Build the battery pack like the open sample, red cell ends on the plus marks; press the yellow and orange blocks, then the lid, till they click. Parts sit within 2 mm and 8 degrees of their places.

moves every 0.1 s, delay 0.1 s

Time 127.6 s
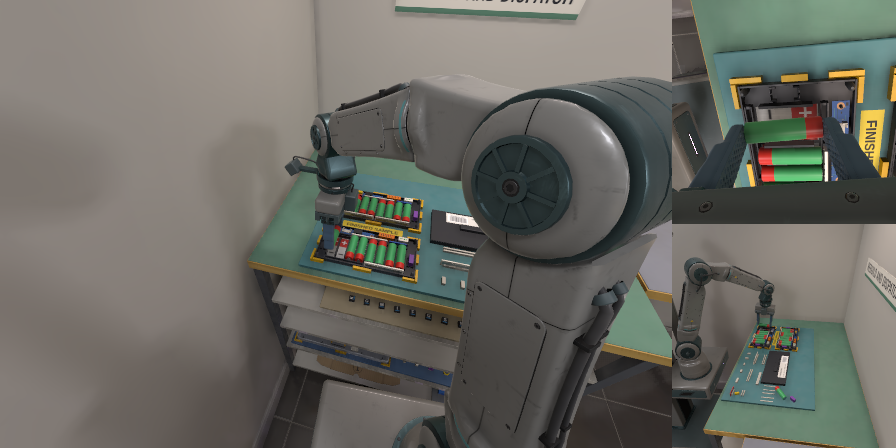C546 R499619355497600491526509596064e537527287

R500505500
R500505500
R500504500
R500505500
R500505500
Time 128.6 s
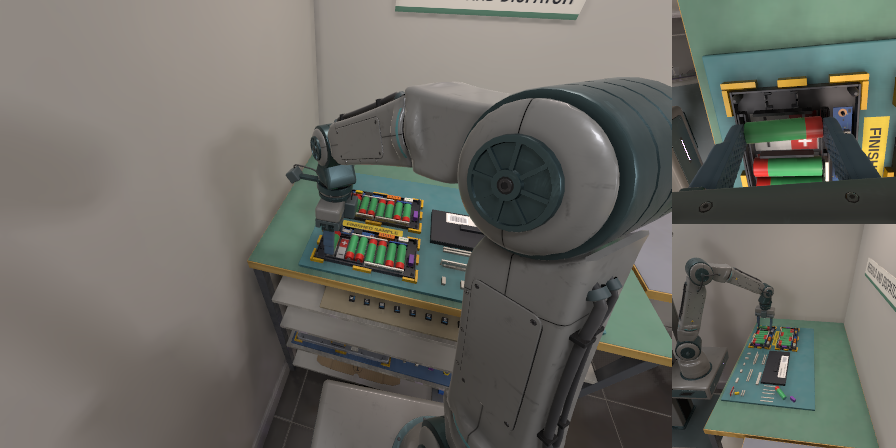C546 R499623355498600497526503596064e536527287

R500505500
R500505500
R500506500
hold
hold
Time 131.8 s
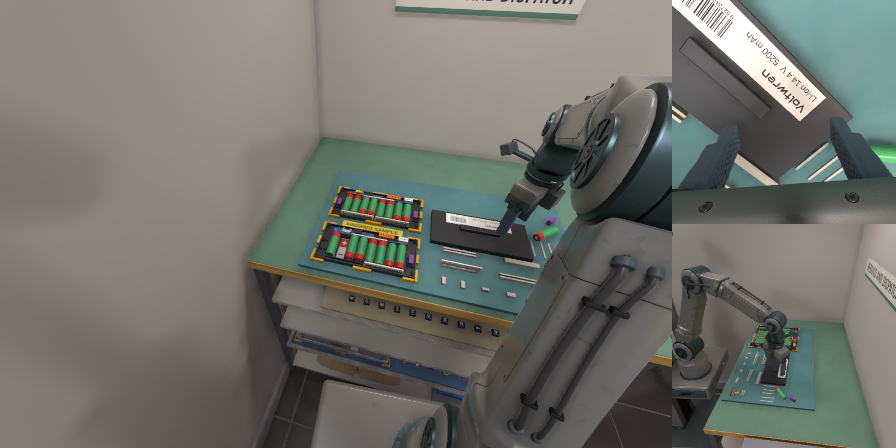C546 R607618363500600500585500553075e563532295

R548505503500510500500
R532506502500507499500
R519505501
R508503501
R503501500500501500500
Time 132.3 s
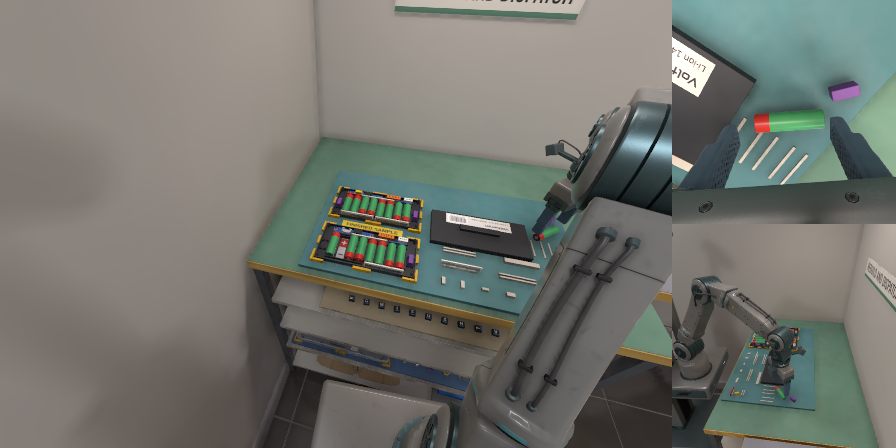C546 R626621365500600500591500541075e570537301

R500500500
hold
R500500500
R500502500
R500507500
R500510500
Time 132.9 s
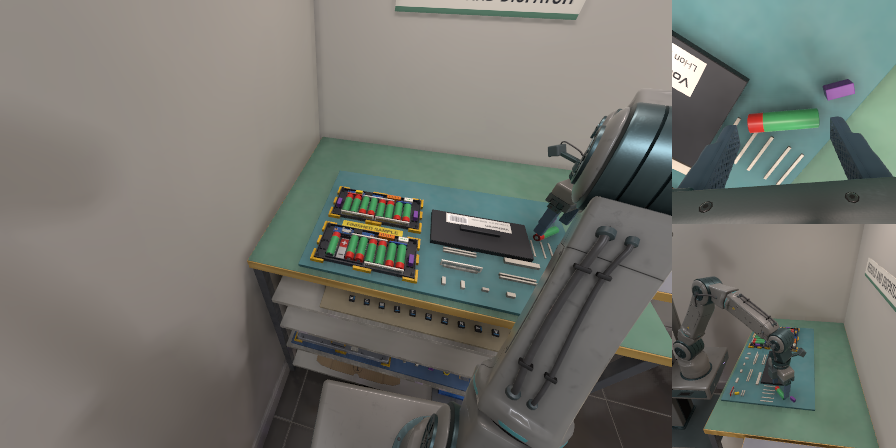C546 R626622365500600500591500540075e570537302

R500511500
R500509500
R500506500
R500503500
hold
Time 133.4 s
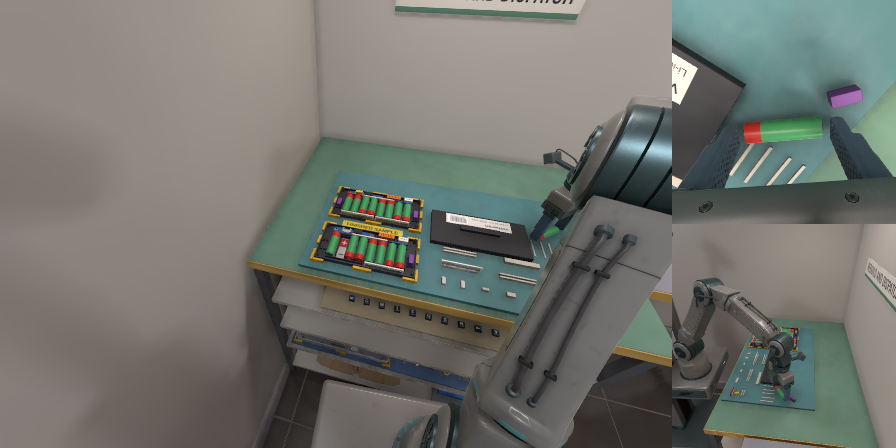C546 R626626365500600500591500540075e571538303

hold
R500500500500500500480
hold
hold
hold
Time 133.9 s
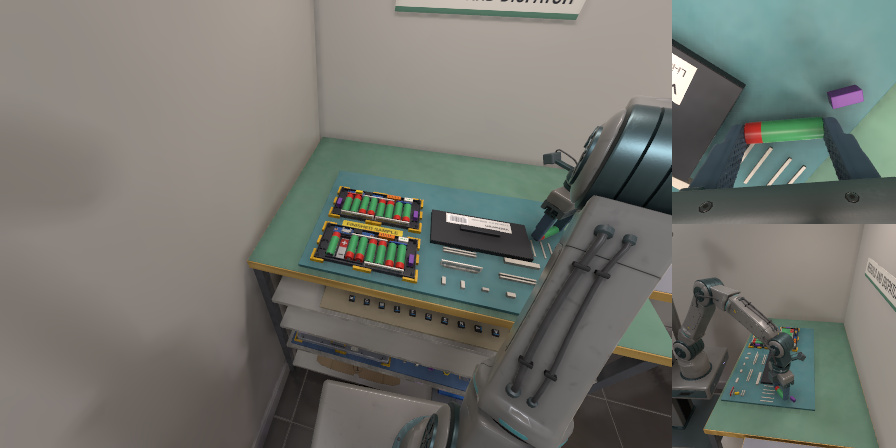C546 R626626365500600500591500540064e571538303

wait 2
R500496500
R500493500
R500488500
R498485500500501500500
R487483499500507500500
R472483498501514499500
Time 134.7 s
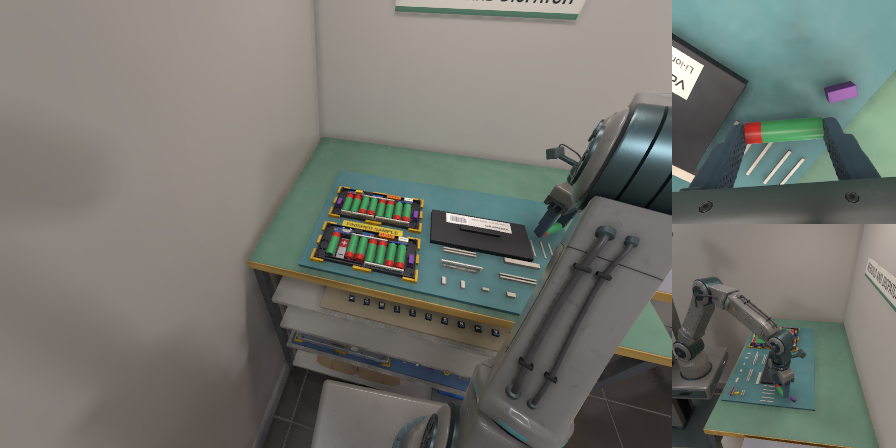C546 R625621365500600500592500539064e569536301

R455486496501523499500
R443489495500530499500
R437493495500533499500
R435495495499534499500
R435496494500535499500
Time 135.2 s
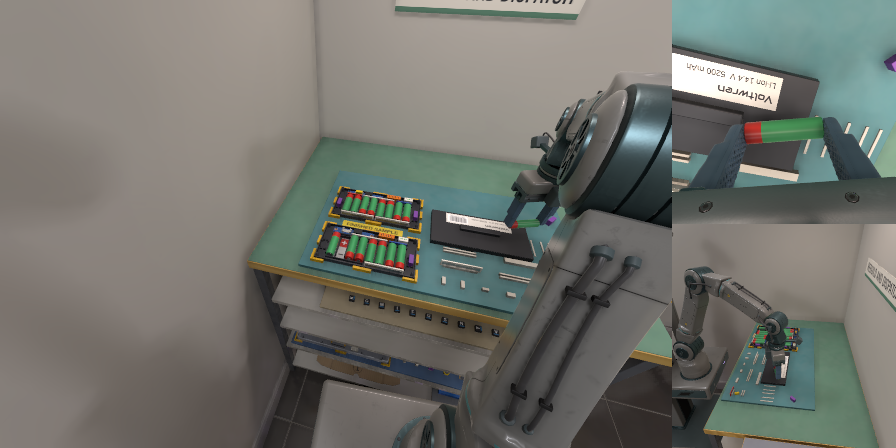C546 R600615362502600500600498495064e554528290

R436497494499535499500
R436498494499535499500
R435499495499535499500
R435500495500535499500
R435500495500534500500
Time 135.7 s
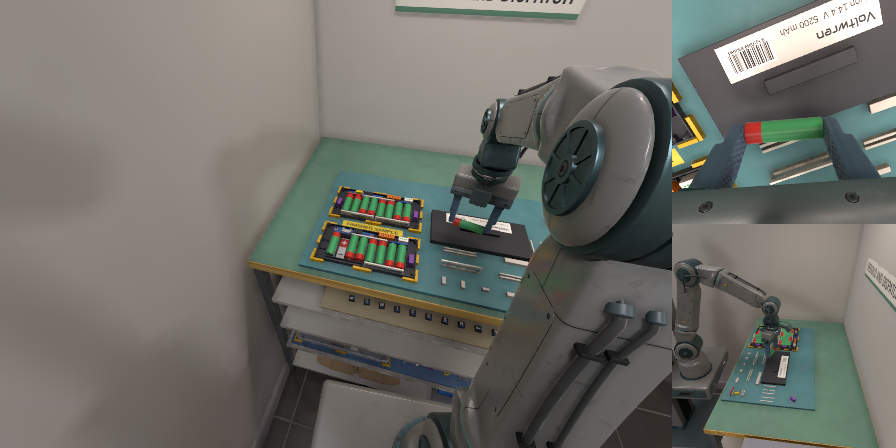C546 R567614359504600497579495439064e545525280

R436501495499535500500
R436501495499535500500
R435501494499535500500
R435502494499535500500
R436503495499535500500
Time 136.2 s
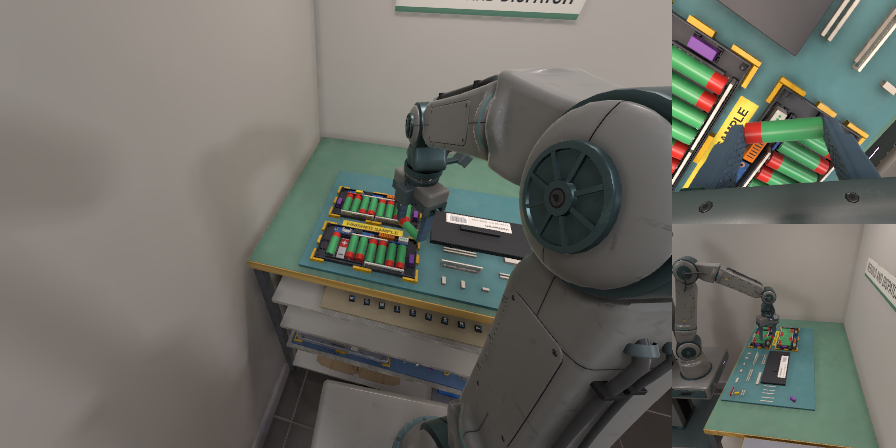C546 R531615356501600494525493403064e540525278

R438505495499533500500
R445505495499530500500
R454506496499525501500
R469506498500517501500
R482506498500510501500
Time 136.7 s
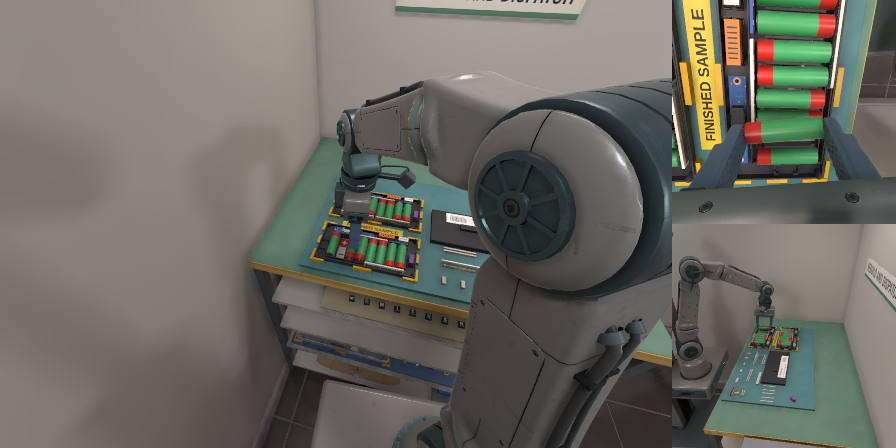C546 R506617354498600492478492403064e534526281

R492504499500505500500
hold
hold
hold
hold
hold
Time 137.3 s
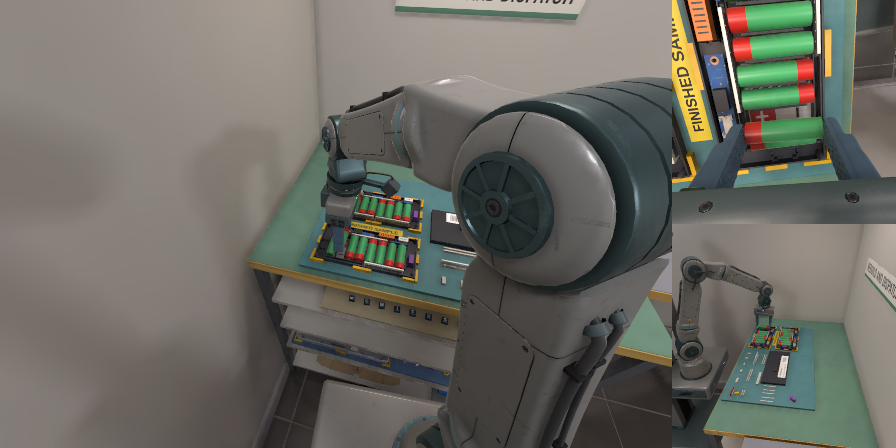C546 R504619354497600492474492404064e533526282

R501501500
R500503501499500501500
R500505501
R500506500
R500505499
R500504500
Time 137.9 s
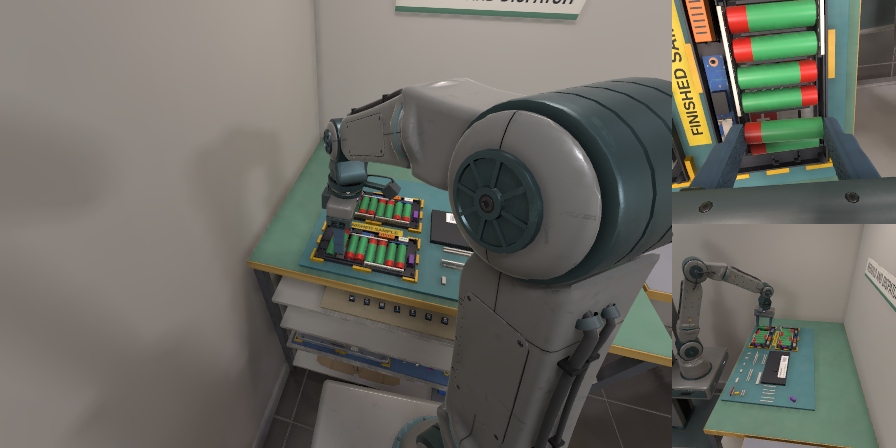C546 R504621354497600491474491404064e533527283

R500504500
R500505500
R500504500
R500502502
R500501501502500499500
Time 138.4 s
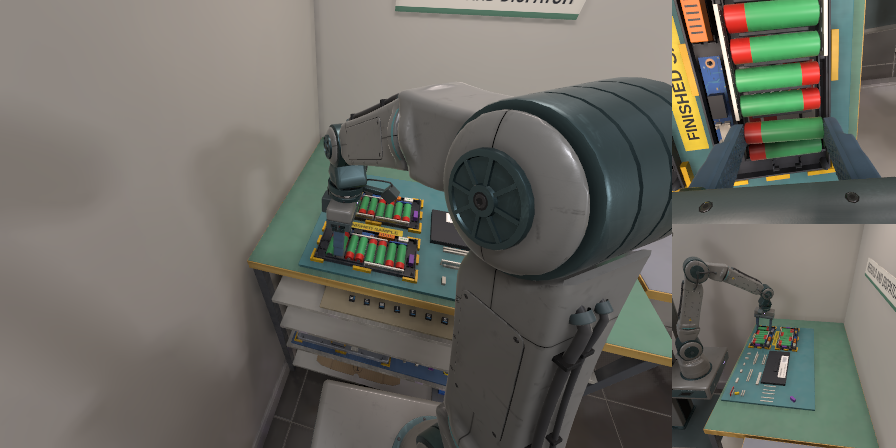C546 R504623354497600491474490404064e532527284

R500502500506500498500
R500504500508500498500
R500504499
R500505500
R500505500
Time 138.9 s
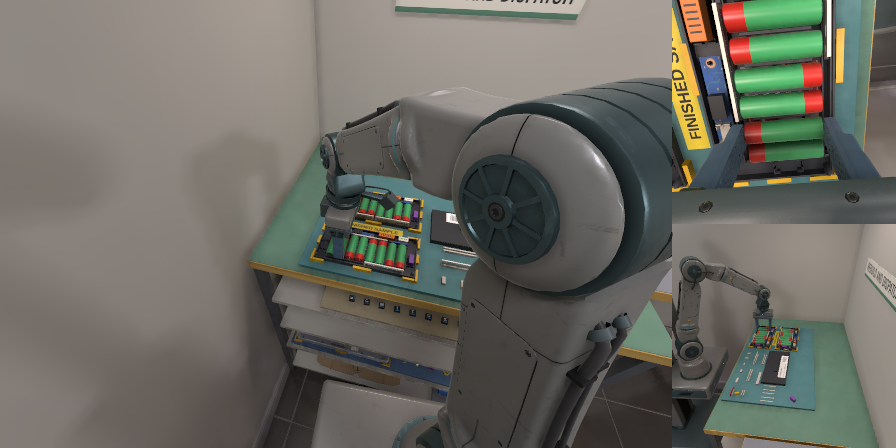C546 R504625354499600499474499404064e533526282

R500506500
hold
hold
R500502500
R500500500500500500510
R500500500500500500508
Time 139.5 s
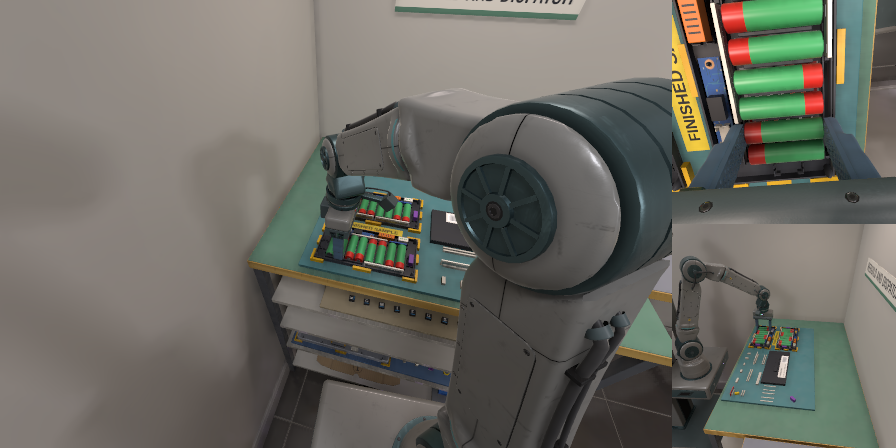C546 R504625354499600499474499403064e533526281

hold
hold
R500498500
R500493500
R502487499
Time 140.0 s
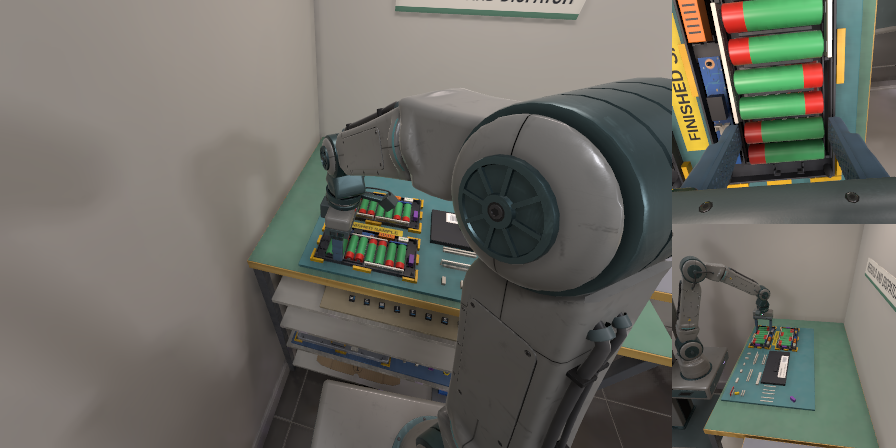C546 R504624354499600499474499403072e533526281

R512484497501500503500
R524484495501500506460
R540487492502500509460
R550490489503500511460
R557494487504500513482
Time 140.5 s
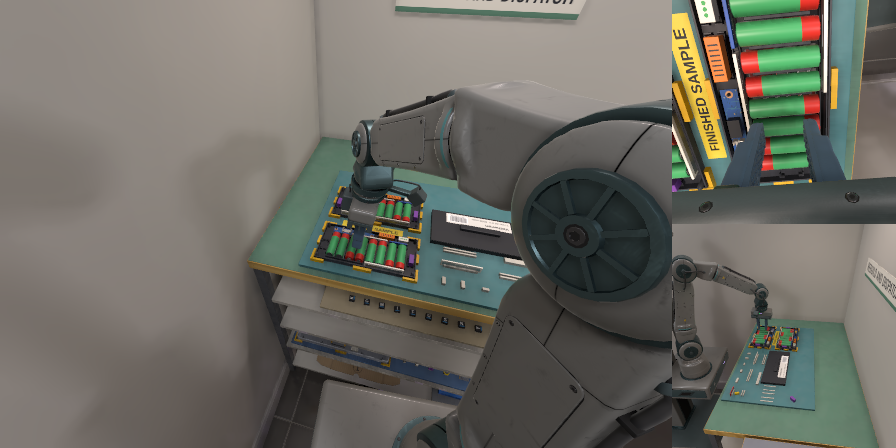C546 R518617351488599502474499403017e541523271

R558496488504500513500
R558499488504500513500
R558500488504500513500
R558502487504500513500
R556503489503500513500
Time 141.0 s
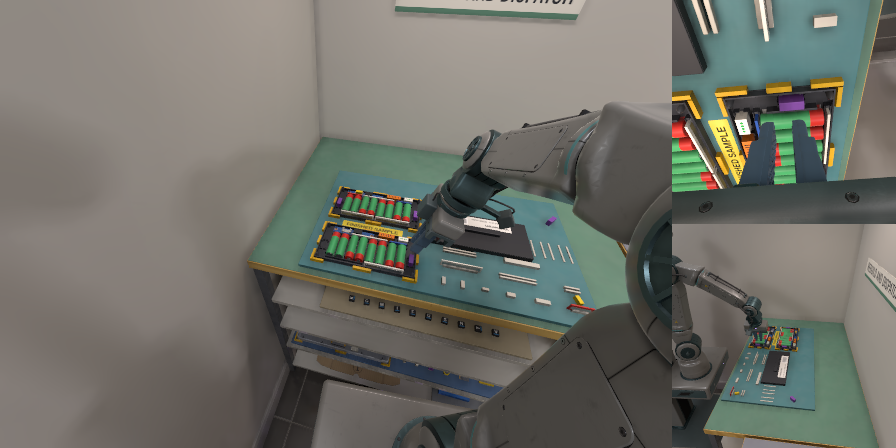C546 R547616345465593509474500404013e547523263

R549505490503499511500
R541506492503499509500
R527506494502500506500
R516506497501500503500
R507504498
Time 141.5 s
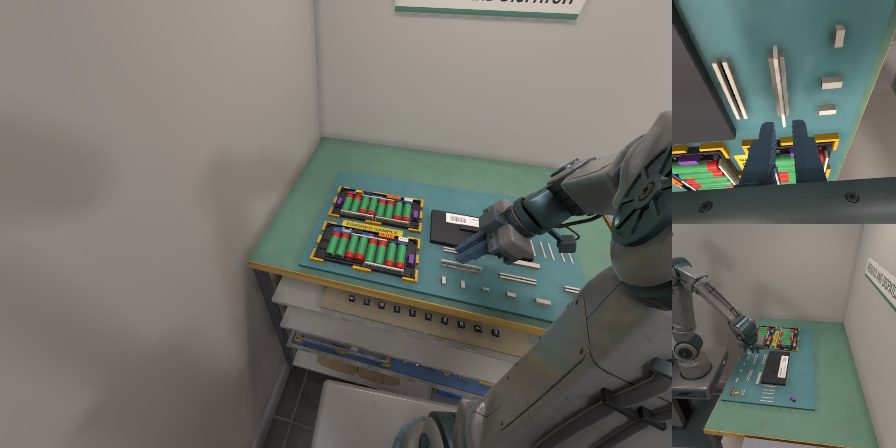C546 R566619341452587513474500403013e550524272

R502502499
R500501500500500500500
hold
R500500500
R500502500
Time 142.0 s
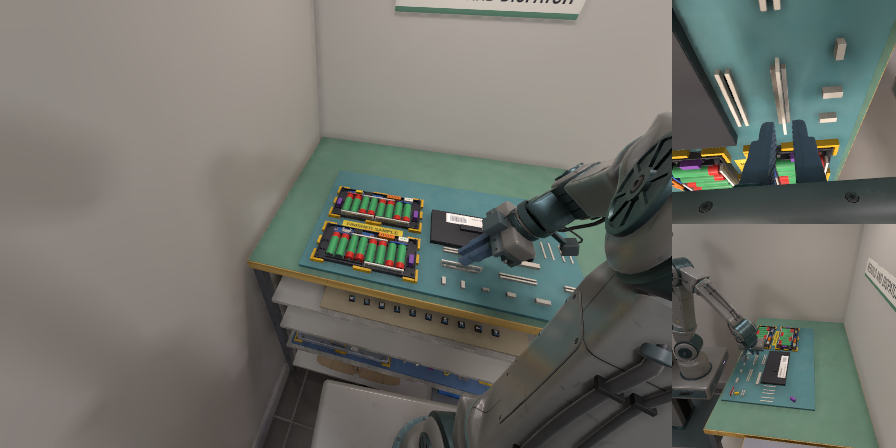C546 R566619341452587513474500403013e550524272

R500508500
R500512501
R500510501
R500505500
hold
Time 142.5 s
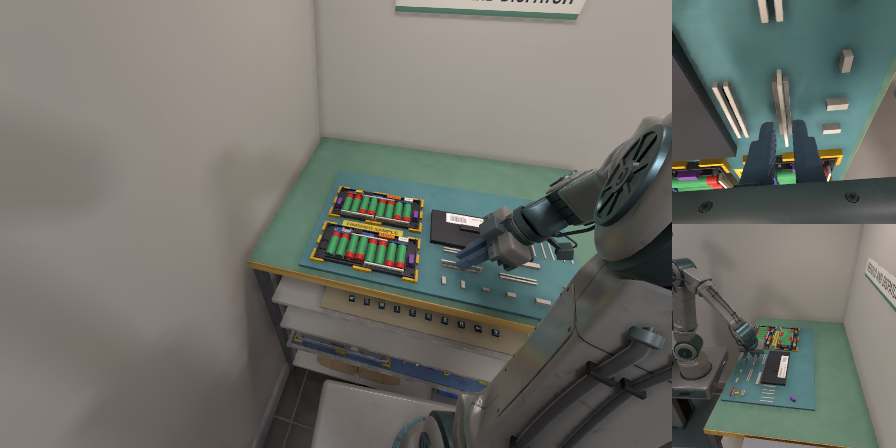C546 R566623341452587513474500403013e550524275

hold
R500500500500500500487
hold
hold
hold
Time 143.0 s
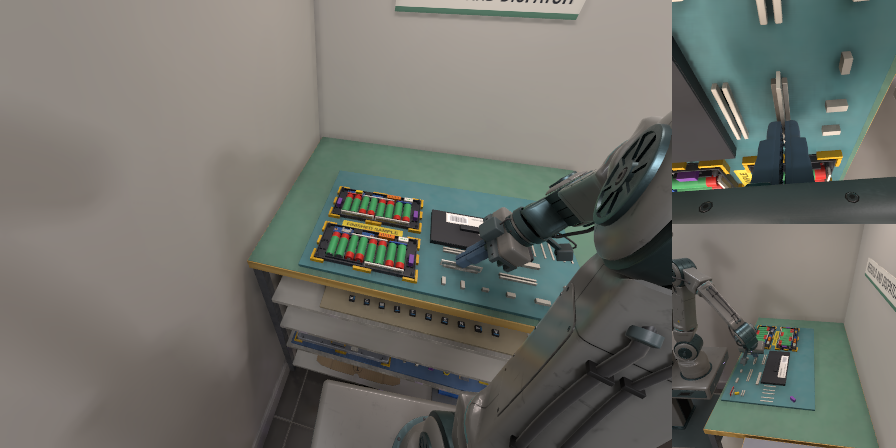C546 R566623341452587513474500403002e550524275

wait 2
R500497500
R500493500
R500488500
R498485500
R489483501
R477482502
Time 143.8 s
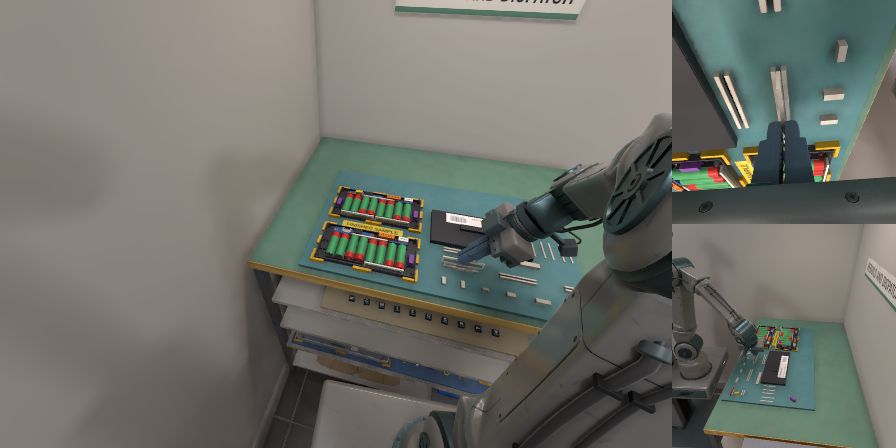C546 R565618341452587513474500403002e549523271

R461484502499500499500
R449488503
R442493504500500498500
R440496504500500498500
R440498503
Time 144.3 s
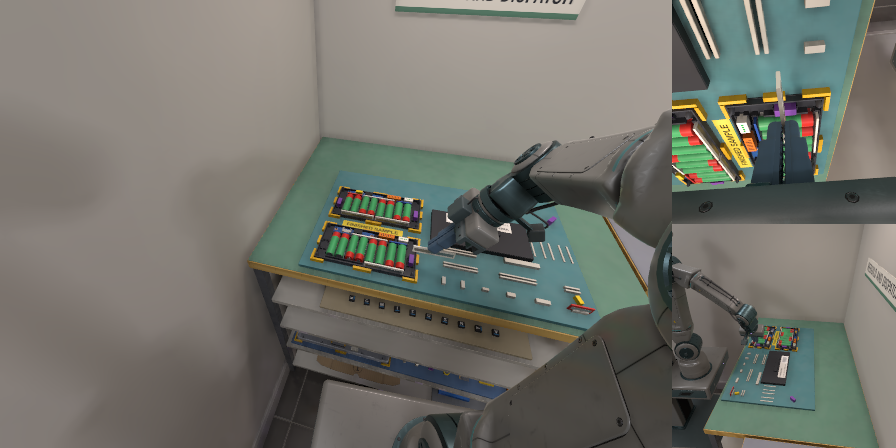C546 R543612343454588512474500403002e547522259

R440501503499500499500
R441503504500500499500
R442504504500500499500
R449505503500500499500
R458507503
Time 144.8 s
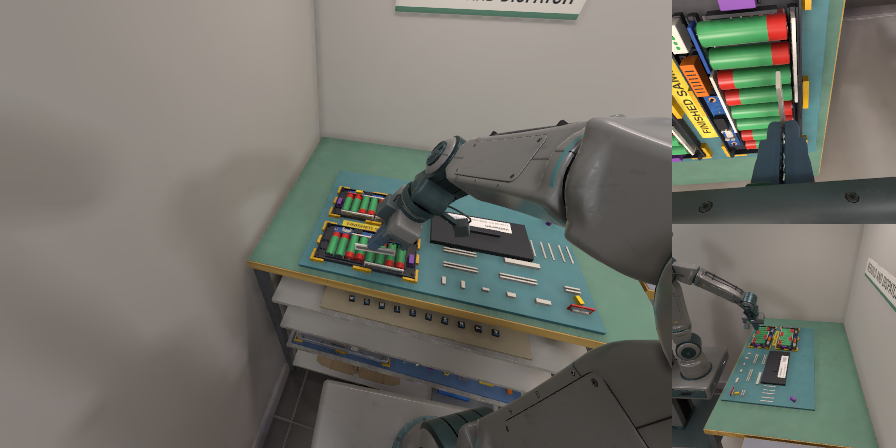C546 R513613344456589511474500403002e545522259

R472508502
R484508501500500500500
hold
hold
R500500500
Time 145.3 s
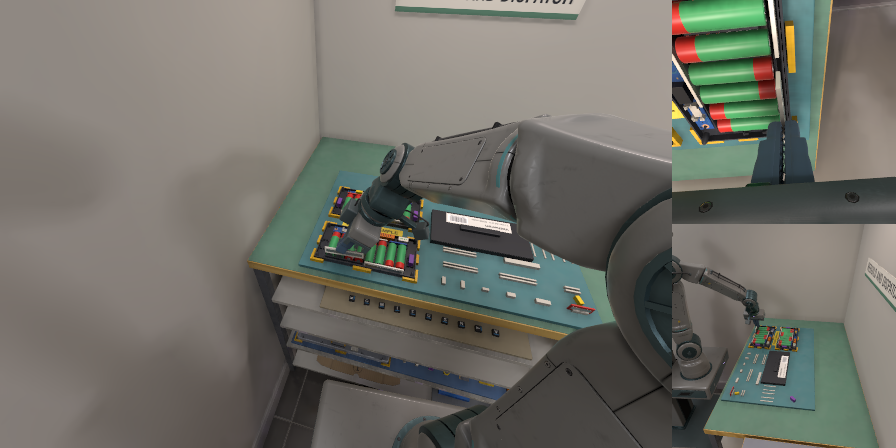C546 R503617345457590511474500403002e543522262

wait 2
R501501500
R501502500499500501500
R501504500498500501500
R501505500
R500505500
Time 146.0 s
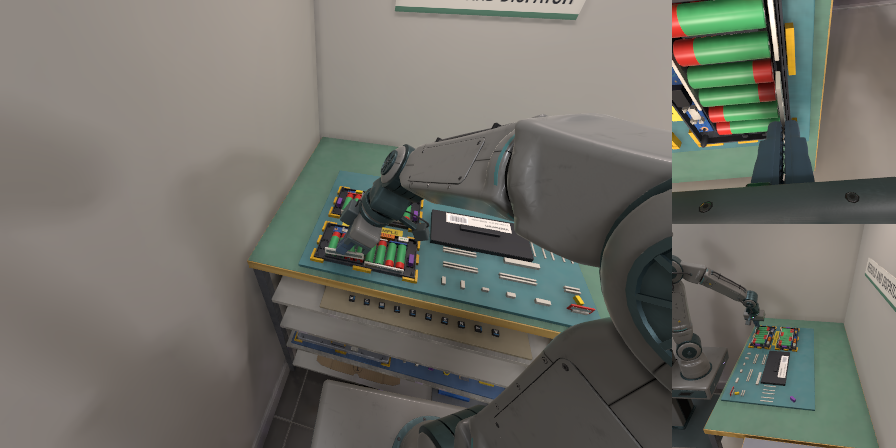C546 R503618345456589510474498403002e543523264

R500504500
R500504500
R500505500
R500504500
R499502500
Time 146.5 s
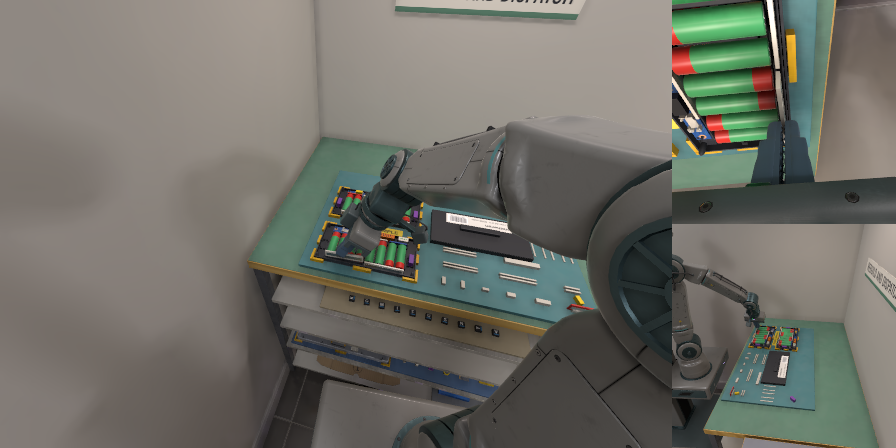C546 R503620345456589510474498403002e543523265

R498502500501500502500
R499503500501500505500
R501504500501501506500
R501504500501501504500
R501504499
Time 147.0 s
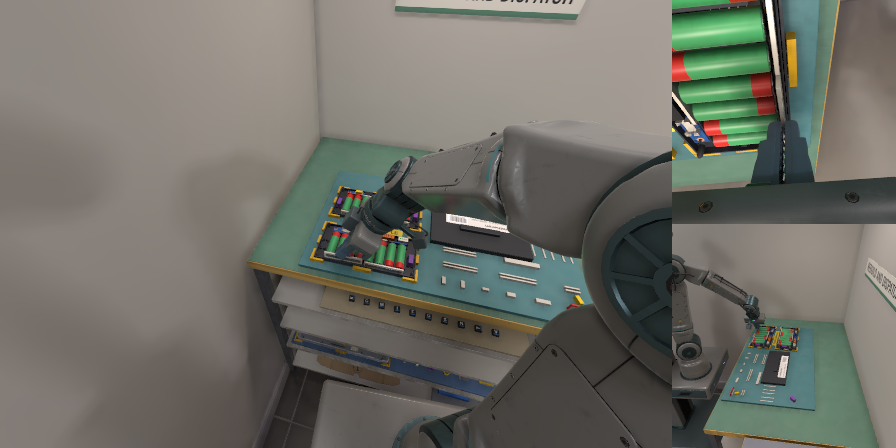C546 R503622345451586511474498404002e543523266

hold
hold
R500500500
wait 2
R500500500500500500510
R500500500500500500506
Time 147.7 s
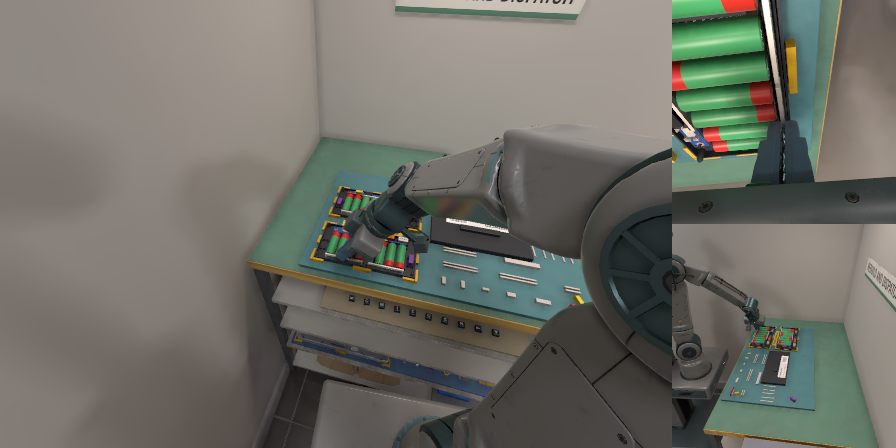C546 R503623345451586512474498404002e543523266

R500497500
R500491500
R506486499
R519486495
R534489491500500500508
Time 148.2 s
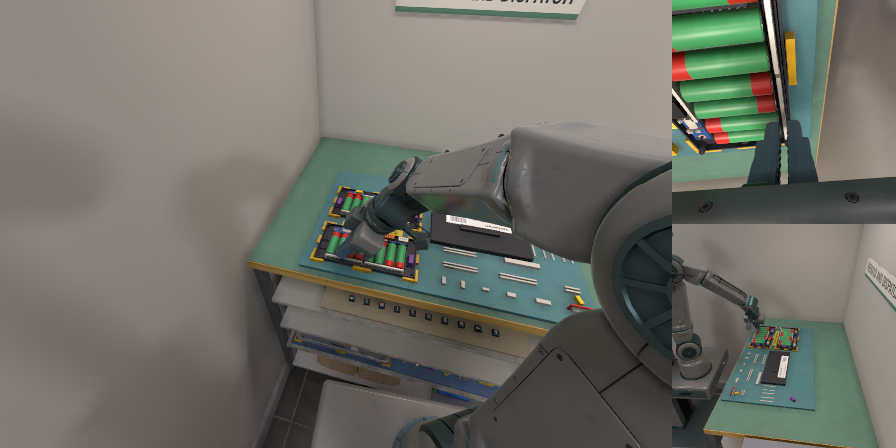C546 R504619345451586512474498404005e544522262

R547493488
R555495486e510500484
R559496485
R559497484500499500500
R560499485
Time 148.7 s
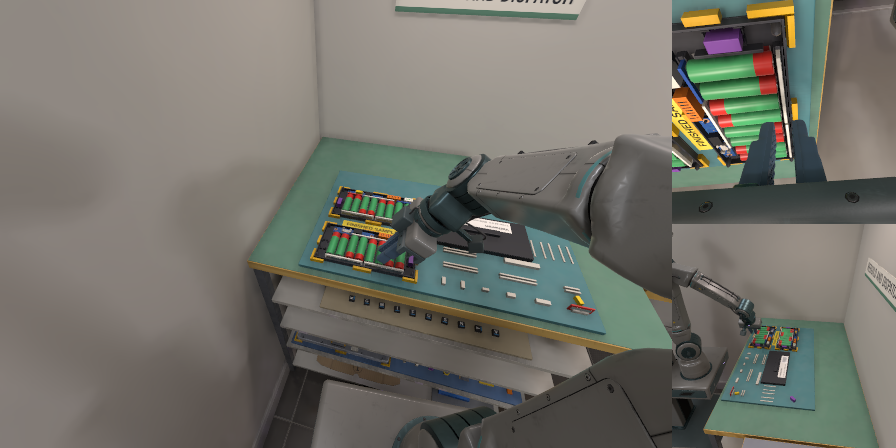C546 R532615337450586512474498403013e548522255

R560500485
R560500485
R560500485500500499500
R560501485
R560502485
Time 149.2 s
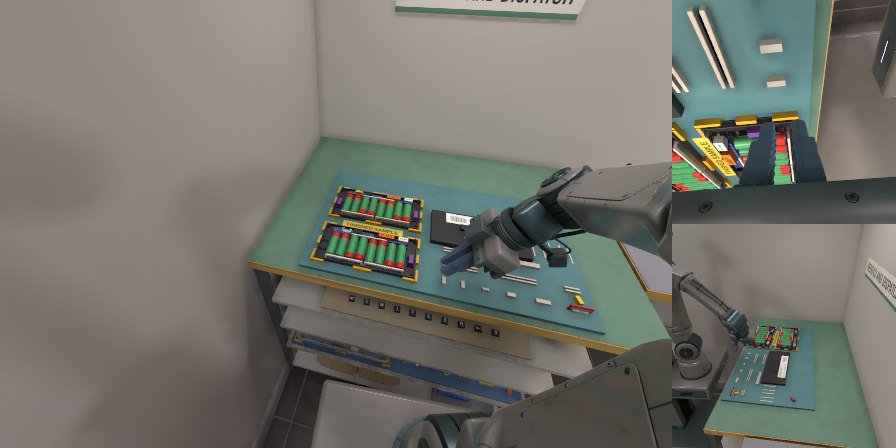C546 R560615331451586512474499403013e549522258

R560502485
R561502485
R560503485
R560504485500499499500
R559504486
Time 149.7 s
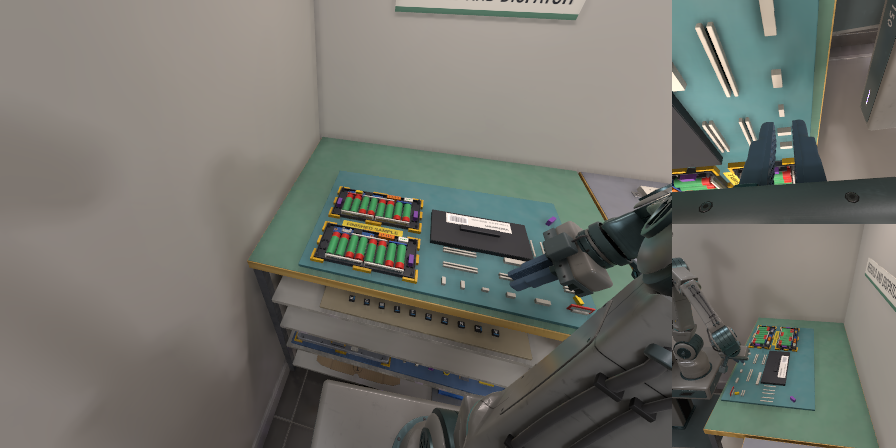C546 R590616323451586512474499403013e555525275

R556504487e523514542
R548505488
R537506491
R524506494
R513505497
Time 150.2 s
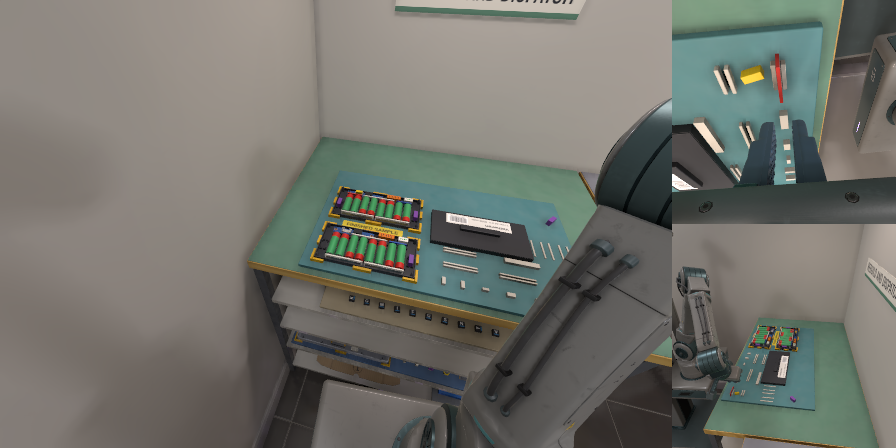C546 R615619317451586512475500403013e566531291

hold
hold
R500500500
hold
R500501500
R500505500
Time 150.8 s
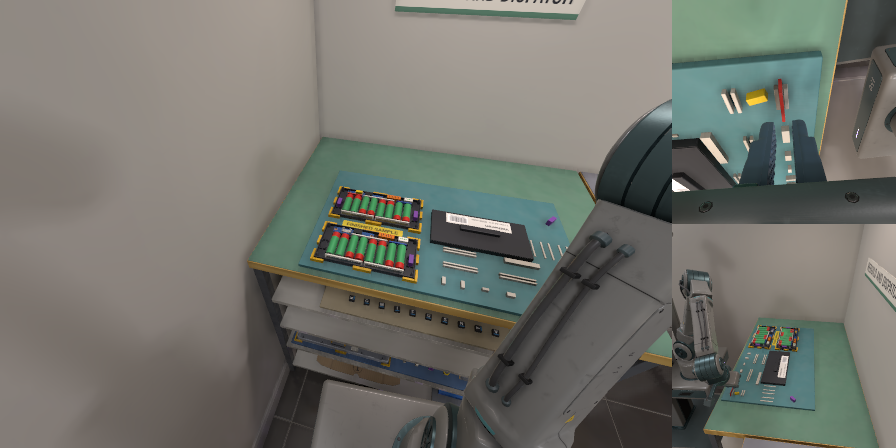C546 R616620316451587512475500403013e567532292

R500510500501501500500
R500511500
R500508500500501500500
R500505500
hold
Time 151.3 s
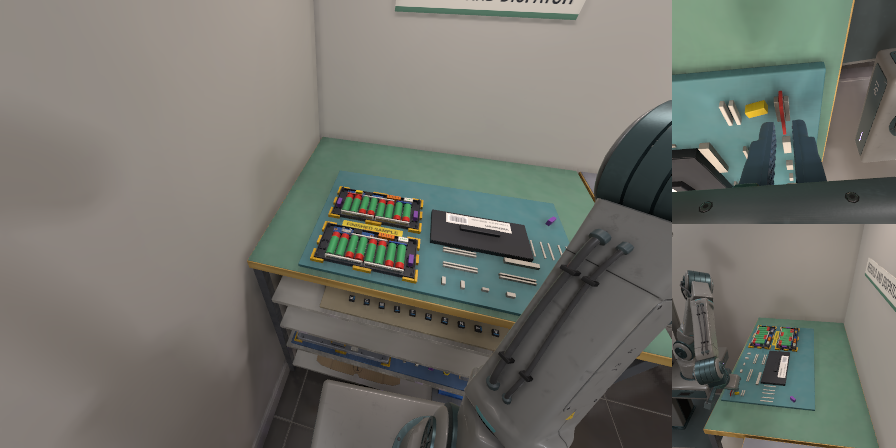C546 R616624317452587513474500403013e568532293

hold
R500499500500500500487
hold
hold
hold
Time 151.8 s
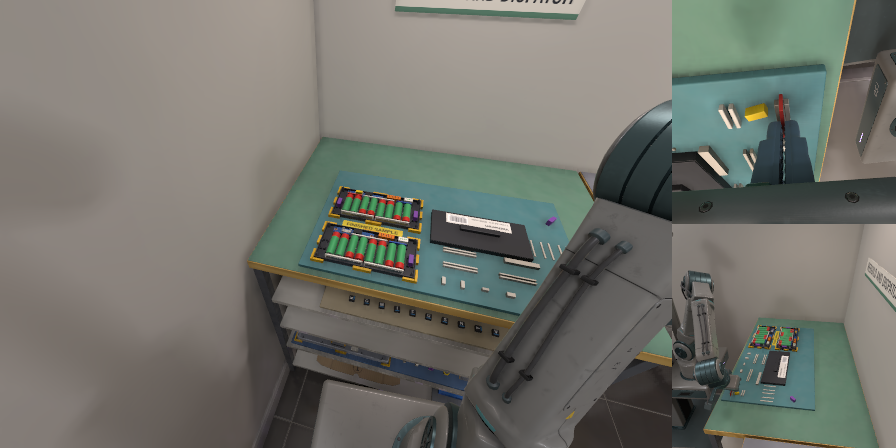C546 R616624317452587513474500403002e568532293

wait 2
R500497500
R500493500
R500488500
R498485501
R488484505
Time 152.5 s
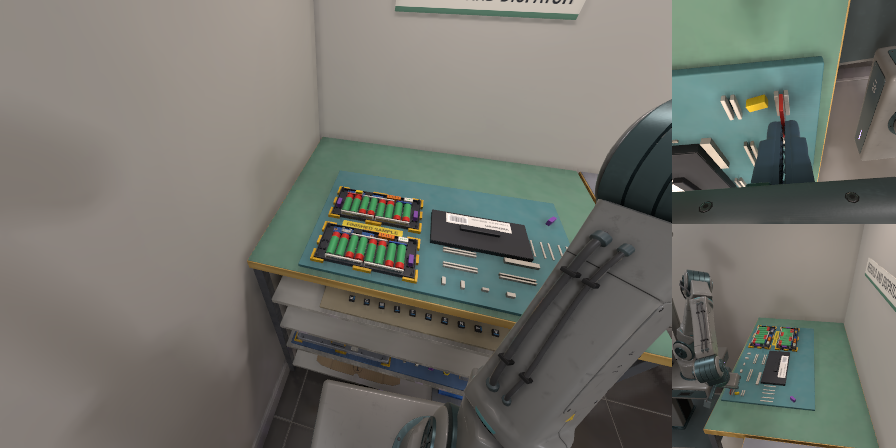C546 R615619317452587513474500404002e566531291

R474484511500500499500
R458487518
R447490522499499499500
R442493525499500499500
R440495525499500498500
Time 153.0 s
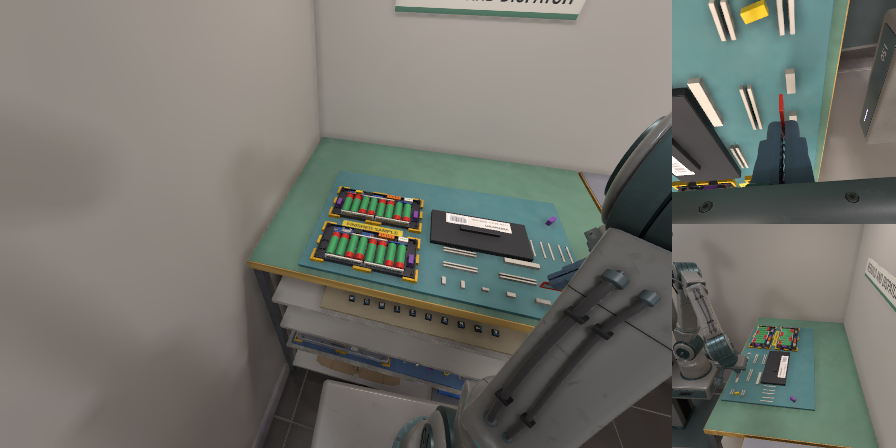C546 R595614325453588512474499403002e554525277

R440496525500500498500
R440497525500500498500
R440498526
R440499526499500499500
R440499526499500499500
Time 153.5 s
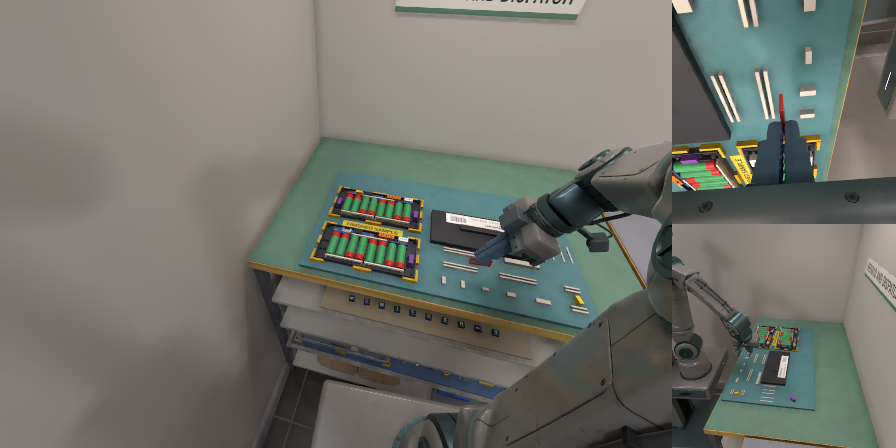C546 R564612338456589511474499403002e549523264

R440500525500500498500
R440500525500500498500
R440501526
R440502526499500499500
R440502526500500499500
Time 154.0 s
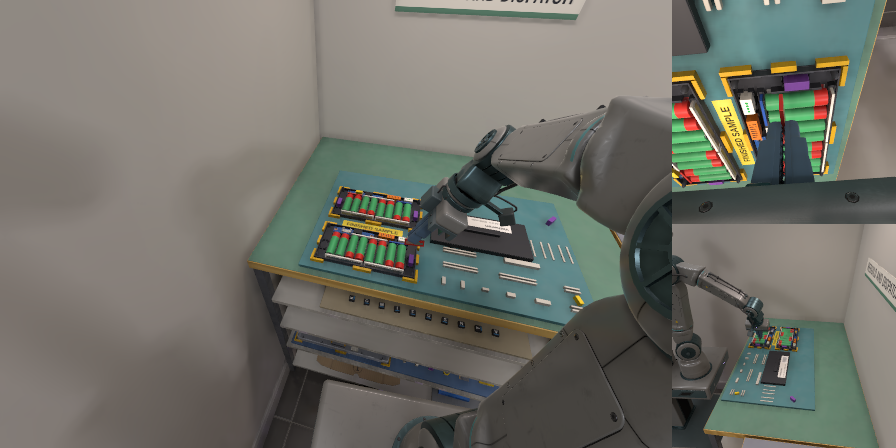C546 R534613351459591509474498403002e546523266

R441503526500500498500
R443504525
R449506522500500499500
R457506518500500499500
R471506513
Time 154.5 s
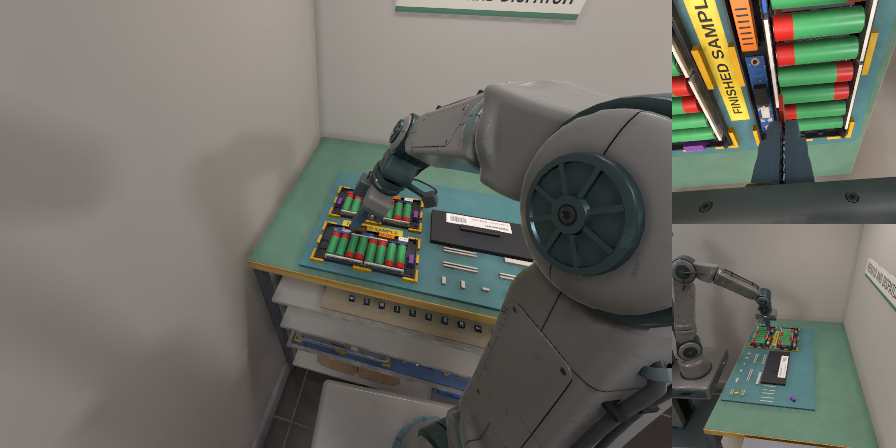C546 R505615363462592508474498403002e539525277

R483506508500500500500
R494504503
hold
hold
hold
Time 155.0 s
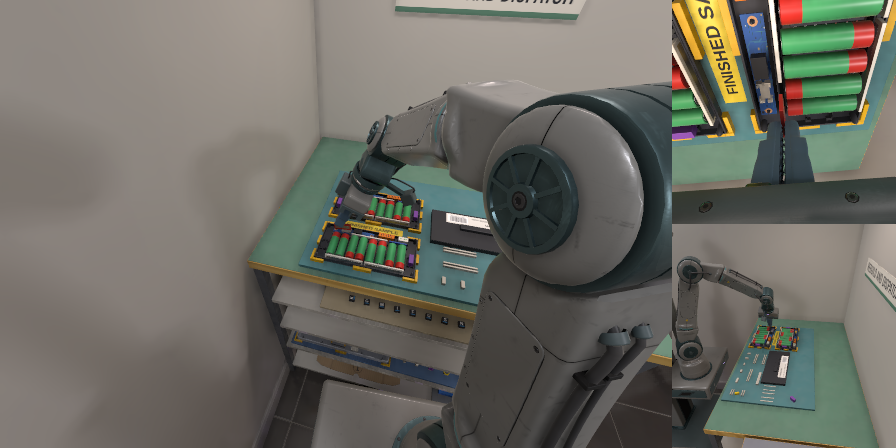C546 R502617364462592508474498403002e537525280

hold
R500501500
R499503501
R499505501499501500500
R499506500
R500506500
R500505500
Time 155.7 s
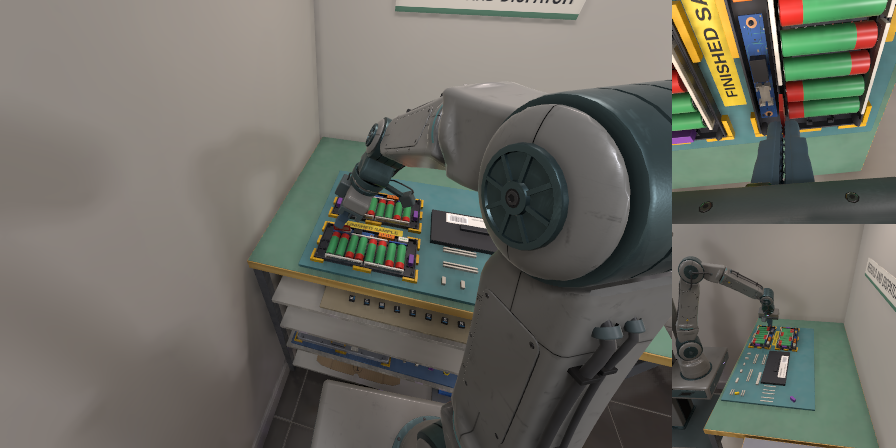C546 R502619364462592508473497404002e536526282

R500505500
R500504499
R500504499
R500503500
R499502501
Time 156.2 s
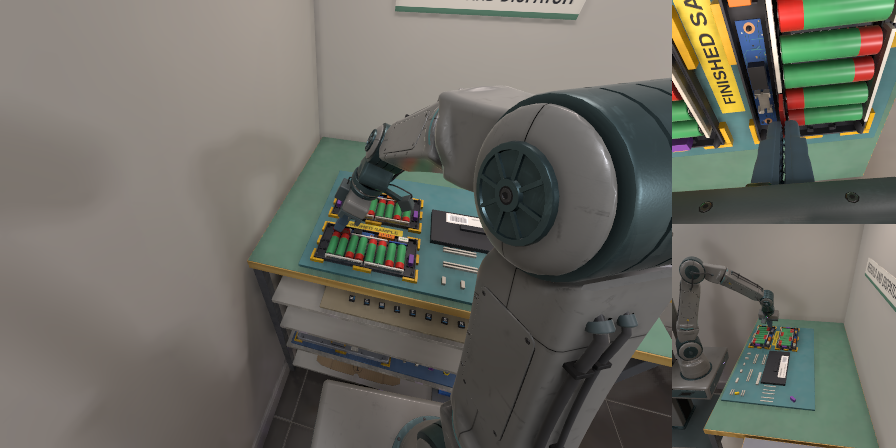C546 R502621364462592508473497404002e536526283

R499502500501500504500
R500502499503500509500
R501502499503500512500
R502502500502500508500
R502504500501500504500
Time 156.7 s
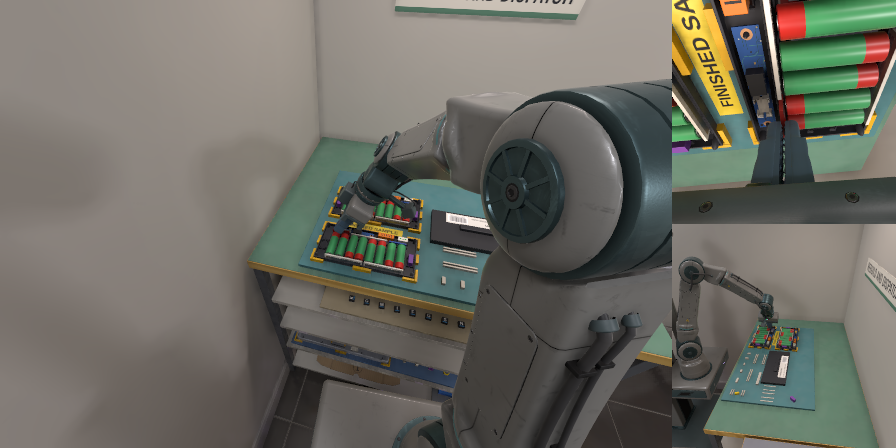C546 R502622364451586511474497404002e538526283

R501504500
hold
R500501500
R500501500
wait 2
R500500500500500500510
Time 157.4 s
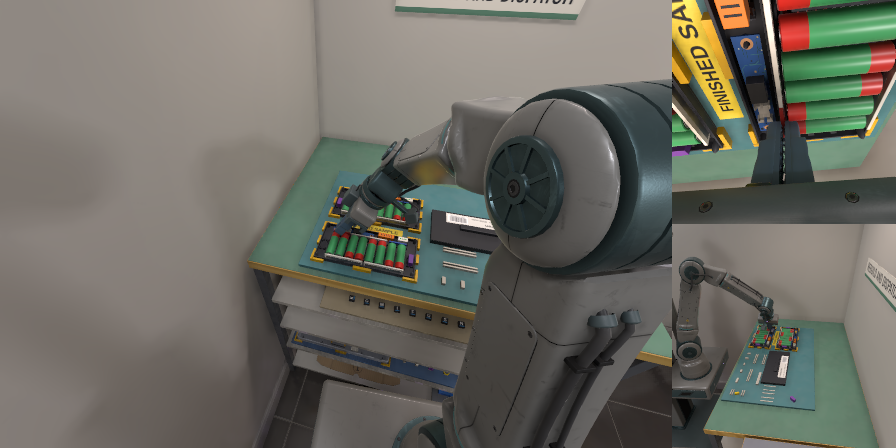C546 R502623364450586511474498403002e538526283

R500499500500500500508
R500493500
R502487499
R514486495500499498500
R529488490499498496519
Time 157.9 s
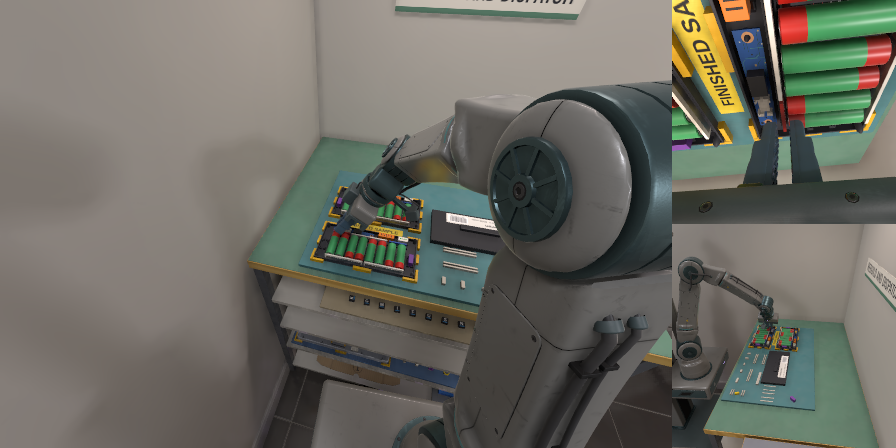C546 R503620364450586511474498403009e539525280

R545491484498497494500
R555494479498497493500
R561496477498496492500
R562497477499496492500
R562499477498496492500
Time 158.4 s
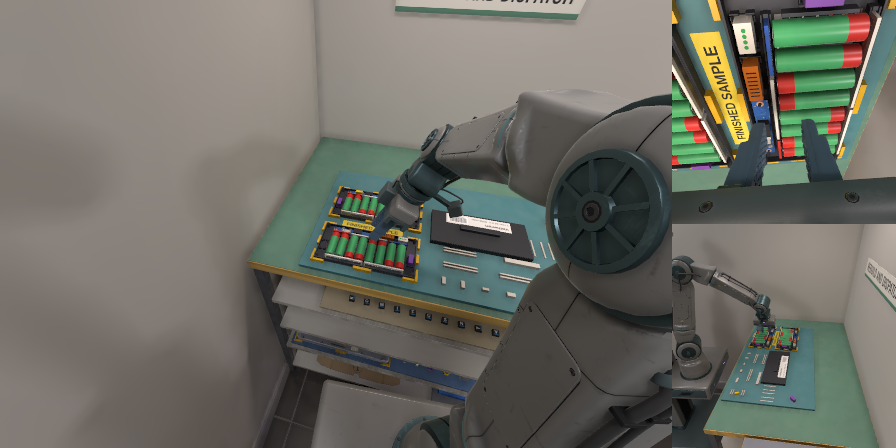C546 R527616355460591507479498402028e544523271

R563499477498496492500
R563500477498495491500
R562500477499495491500
R562501477499496491500
R563501477499496492500
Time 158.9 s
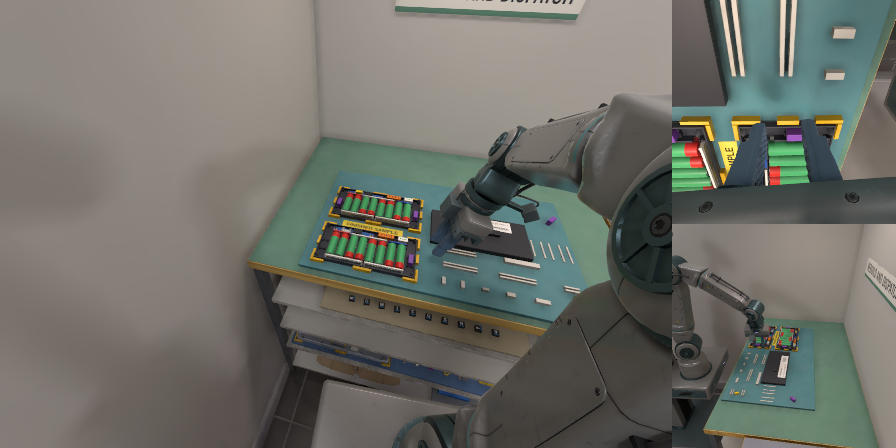C546 R559616343473596503486499401028e548523266

R563502477499496492500
R563502477499496491500
R562503477500496491500
R562503477500495491500
R562504477499495492500
